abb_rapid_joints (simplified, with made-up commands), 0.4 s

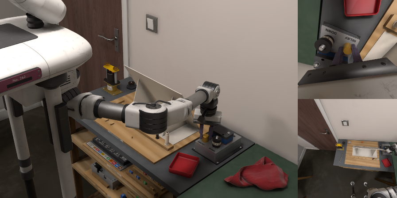R joints 77 94 -98 87 -86 83 159, 713 -316 78, 0 0 -100, -51 86 0, 26. Torso joints 663. Base. Camera -409 -1055 1018, 63 60 -50, 69 -72 0
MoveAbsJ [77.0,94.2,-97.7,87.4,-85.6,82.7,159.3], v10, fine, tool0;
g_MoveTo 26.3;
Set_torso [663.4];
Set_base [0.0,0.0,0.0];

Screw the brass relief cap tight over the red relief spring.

MoveAbsJ [77.0,94.1,-97.5,87.4,-85.6,82.8,165.9], v10, fine, tool0;
g_MoveTo 41.3;
